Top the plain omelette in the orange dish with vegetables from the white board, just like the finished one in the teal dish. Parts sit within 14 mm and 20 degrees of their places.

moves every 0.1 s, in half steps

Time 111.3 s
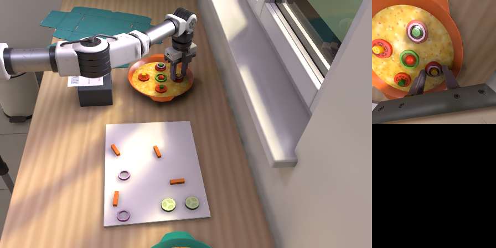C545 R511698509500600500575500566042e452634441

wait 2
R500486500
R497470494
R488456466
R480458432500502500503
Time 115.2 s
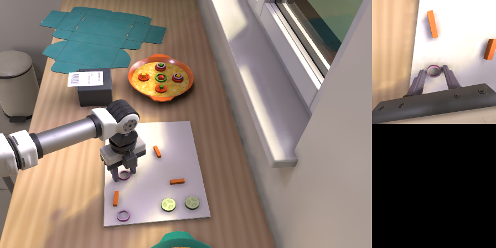C545 R475702397500600500581500558045e402631346

hold
R500500500500500500500
R500500500500500500497
hold
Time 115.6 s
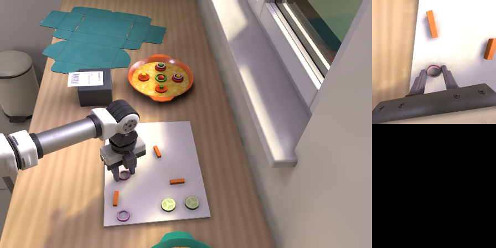C545 R475702397500600500582500558039e402631346

R500500500500500500497
hold
R500500500500500500497
hold
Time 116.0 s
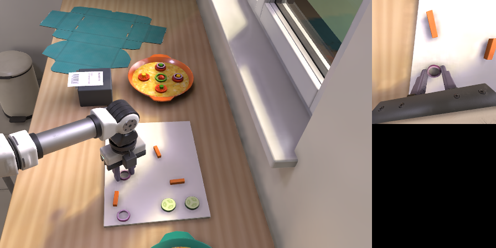C545 R475702397500600500582500558033e402631346

hold
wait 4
R500486500
R501468504
R502448524
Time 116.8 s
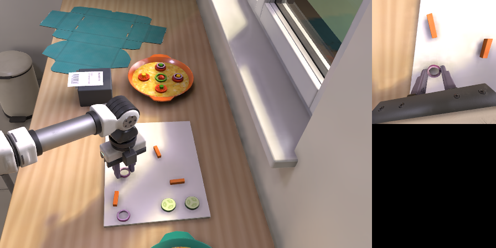C545 R476698398500600500582500558033e401629347

R500438551500502500500
R502448581
R504468599500502500500
R505486606500502500500
